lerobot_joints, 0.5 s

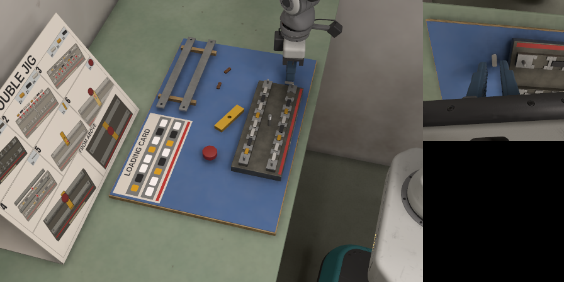R joints 32 22 119 0 39 135, 441 -238 50, 1 0 -100, -23 97 0, 18. Torso joints 429. Camera 269 738 991, 23 -59 -77, -94 -33 -3
{"j1.pos": 32.0, "j2.pos": 22.0, "j3.pos": 118.8, "j4.pos": 0.2, "j5.pos": 38.9, "j6.pos": 134.8, "grip.pos": 16, "t1.pos": 429.0}

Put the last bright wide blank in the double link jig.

{"j1.pos": 31.8, "j2.pos": 24.0, "j3.pos": 119.8, "j4.pos": 0.2, "j5.pos": 35.8, "j6.pos": 137.0, "grip.pos": 16, "t1.pos": 429.0}
